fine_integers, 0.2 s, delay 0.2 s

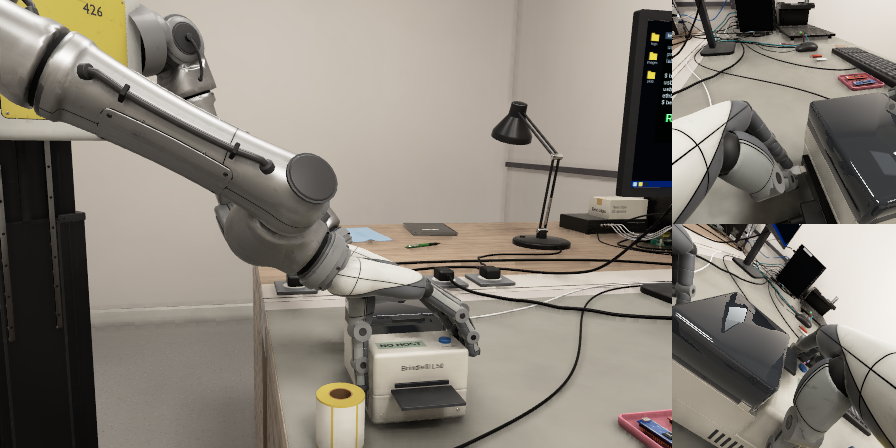R 732 44 813, 25 17 -95, 66 69 29, 104, tips 8 -12 132, 24 118 132, 6 113 135, -13 115 131. L 635 172 785, 41 -37 -84, -66 -75 1, 0, tips 16 -37 135, 17 -59 136, 7 -48 67, -11 -47 60. Camera 979 -478 1063, -56 82 -16, 83 56 1
73164,4402,81332,11069,27318,3758,10370,850,-1216,13208,2374,11849,13197,559,11314,13452,-1262,11532,13054,63505,17224,78469,26463,-9865,7806,44,1624,-3725,13540,1735,-5934,13601,702,-4846,6740,-1123,-4653,6017

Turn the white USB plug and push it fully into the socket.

72958,4692,81329,11090,27323,3785,9687,1949,4081,13407,2244,8852,13806,571,10115,13541,-1252,10786,13248,64330,16478,78318,26453,-9868,7813,0,1771,-7211,11996,2394,-2461,11648,699,-4844,6751,-1125,-4650,6026
